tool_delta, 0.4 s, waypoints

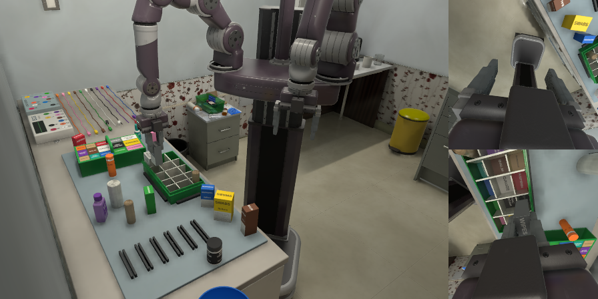R -228 564 975, 1 100 0, -83 1 -55, 27. L 208 419 825, 0 100 0, -96 0 28, 94. Base. Camera 718, 1 50 86, 100 -2 0

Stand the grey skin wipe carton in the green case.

R500501533500499499499 L501500500 B500500500
